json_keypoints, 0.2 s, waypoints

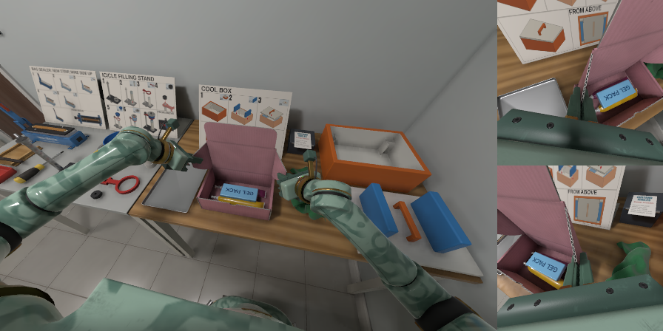R 503 -26 154, 68 45 -58, 55 -83 0, 2. L 506 268 168, 57 -37 -74, -55 -83 -1, 2. Base. Head 11 49. Camera 152 16 588, 65 13 -75, 20 -98 0
{"right": {"points": [421.9, -80.3, 223.0, 497.3, -16.9, 153.5, 509.7, -35.6, 153.6]}, "left": {"points": [437.9, 311.3, 256.1, 499.8, 258.2, 167.4, 512.1, 276.9, 167.6]}, "base": [0.0, 0.0, 0.000], "head": [0.199, 0.849]}

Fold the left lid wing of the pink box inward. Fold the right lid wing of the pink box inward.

{"right": {"points": [399.3, -21.2, 220.8, 493.1, 6.9, 150.7, 496.8, -13.1, 150.6]}, "left": {"points": [419.9, 262.5, 256.7, 498.3, 238.3, 168.5, 501.9, 258.0, 168.6]}, "base": [0.0, 0.5, 0.001], "head": [0.207, 0.850]}
